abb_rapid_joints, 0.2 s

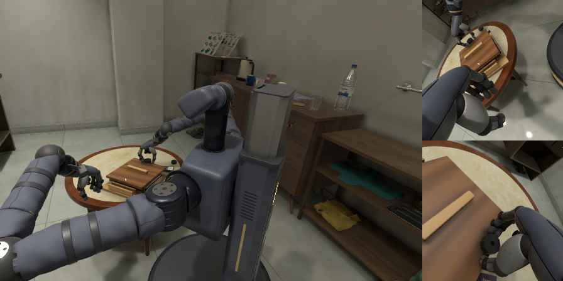R joints 114 58 -128 113 66 -42 51, 545 -246 549, -1 0 -100, 96 27 -1, 42, tips 15 18 124, 24 75 125, 6 76 125, -10 41 65, -22 39 60. L joints 85 64 -73 116 113 -71 -34, 432 183 647, 0 0 -100, -10 99 0, 36, tips 15 -21 124, 21 -72 126, 4 -72 126, -12 -73 122, -28 -75 109. Torso joints 284. Base. Camera -225 621 1199, 38 -83 -41, -89 -45 9
T_ROB_R: MoveAbsJ [114.5,58.1,-127.9,113.0,65.9,-42.2,51.0], vmax, fine, tool0;
T_ROB_R: g_MoveTo 42.1;
T_ROB_R: Set_thumb [15.1,18.2,124.4];
T_ROB_R: Set_index [23.6,74.9,125.0];
T_ROB_R: Set_middle [6.0,75.7,125.1];
T_ROB_R: Set_ring [-10.2,41.1,65.1];
T_ROB_R: Set_little [-21.6,38.7,59.7];
T_ROB_L: MoveAbsJ [84.8,64.0,-72.9,115.5,113.3,-71.0,-33.9], vmax, fine, tool0;
T_ROB_L: g_MoveTo 35.9;
T_ROB_L: Set_thumb [15.0,-21.2,124.1];
T_ROB_L: Set_index [21.1,-72.0,125.6];
T_ROB_L: Set_middle [3.9,-72.3,125.5];
T_ROB_L: Set_ring [-12.4,-72.8,121.7];
T_ROB_L: Set_little [-28.0,-74.9,109.1];
Set_torso [283.9];
Set_base [0.0,0.0,0.0];

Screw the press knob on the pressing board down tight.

T_ROB_R: MoveAbsJ [113.9,59.7,-127.5,107.9,85.6,-35.1,18.1], vmax, fine, tool0;
T_ROB_R: g_MoveTo 42.7;
T_ROB_R: Set_thumb [15.4,19.0,124.4];
T_ROB_R: Set_middle [6.0,75.5,125.1];
T_ROB_R: Set_ring [-10.2,40.1,65.9];
T_ROB_R: Set_little [-21.1,38.9,59.1];
T_ROB_L: MoveAbsJ [84.9,64.0,-72.9,115.6,113.3,-71.1,-33.8], vmax, fine, tool0;
T_ROB_L: g_MoveTo 36.1;
T_ROB_L: Set_thumb [15.3,-21.1,124.0];
T_ROB_L: Set_index [21.5,-72.5,125.6];
T_ROB_L: Set_ring [-12.4,-72.2,121.6];
T_ROB_L: Set_little [-27.9,-75.0,109.1];
